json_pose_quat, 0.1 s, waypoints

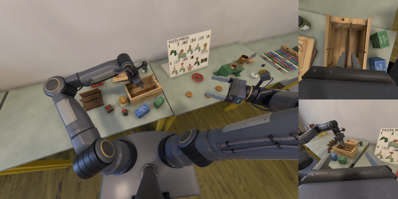R 311 -332 274, 57 80 -21, 80 -59 -6, 110. L 473 8 109, 11 -29 -95, -94 -35 -1, 18. Base. Camera 39 -7 650, 50 -4 -86, -9 -100 0
{"right": {"position": [0.311, -0.332, 0.274], "rotation": [0.304, -0.703, -0.335, -0.549], "gripper": 0.110}, "left": {"position": [0.473, 0.008, 0.109], "rotation": [0.089, 0.810, -0.564, 0.133], "gripper": 0.018}, "base": [0.000, 0.000, 0.000]}

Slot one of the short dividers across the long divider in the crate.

{"right": {"position": [0.311, -0.331, 0.274]}, "left": {"position": [0.483, 0.119, 0.127], "rotation": [0.089, 0.811, -0.563, 0.132], "gripper": 0.024}, "base": [0.000, 0.000, 0.001]}
